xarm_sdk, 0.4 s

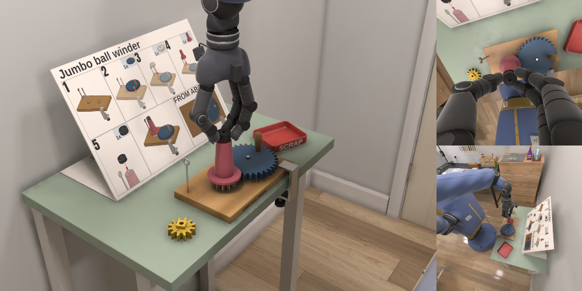R 590 54 155, 0 1 -100, -16 -99 -1, 19, tips 0 -23 176, 15 19 178, -15 19 178. Base. Camera -44 681 651, 62 -60 -51, -70 -71 -1
arm.set_servo_cartesian([590.1, 54.1, 154.9, -179.3, 0.1, -9.4])
arm.set_gripper_position(107)
arm.move_thumb(0.0, -22.8, 176.3)
arm.move_index(15.2, 18.5, 177.7)
arm.move_middle(-15.2, 19.3, 177.7)
base.move(0.0, 0.0, 0.0)

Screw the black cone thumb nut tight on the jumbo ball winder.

arm.set_servo_cartesian([592.5, 52.7, 154.7, -179.7, 0.1, -55.9])
arm.set_gripper_position(26)
arm.move_thumb(0.0, -12.6, 172.8)
arm.move_index(15.2, 11.9, 175.7)
arm.move_middle(-15.2, 13.0, 175.4)
